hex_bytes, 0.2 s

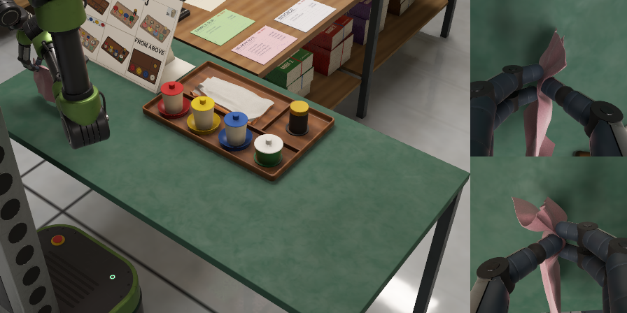R -478 1248 1689, -1 100 0, -60 -1 -80, 0, tips 0 4 140, 12 15 144, -12 15 144. L -604 1248 1786, 0 100 0, 54 0 84, 0, tips 0 0 143, 12 -14 146, -12 -16 144. Base. Camera 2168, 0 67 74, 100 1 0

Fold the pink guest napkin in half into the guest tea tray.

8407C677F800800800FFF8008008008008008008008008007BD82B77B800800800FFF800800800800800800800800800800800800
